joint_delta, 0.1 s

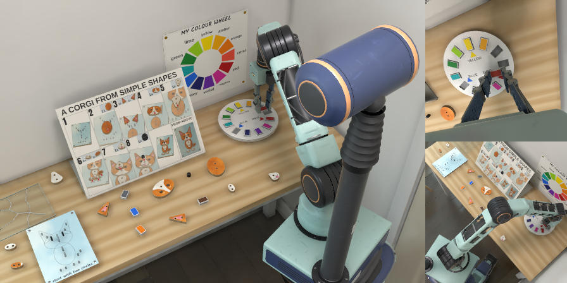R joints 23 49 -24 80 23 55 -28, 491 -361 68, 1 1 -100, -41 -91 -1, 29. Torso joints 317. Base. Camera -346 835 1314, 48 -53 -70, -76 -65 -2

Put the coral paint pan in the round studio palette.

R525527505464503502488495
